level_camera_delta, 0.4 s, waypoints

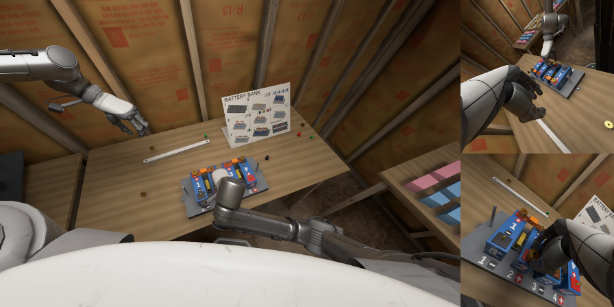R -49 635 260, 0 100 0, -33 0 94, 17, tips 16 32 134, 27 69 136, 6 60 132, -11 47 62. L -357 429 394, 1 100 -1, -100 1 7, 28, tips 15 -29 134, 26 -73 136, 7 -72 135, -11 -43 71. Base. Head 5 55. Camera 761, 0 82 57, 100 0 0

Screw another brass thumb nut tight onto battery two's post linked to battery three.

R499499499500500500513t499495500i499504499m502515502r500498506 L500500499500500500501t500500499i500500500m500499500r500500500 B500500500 E501500
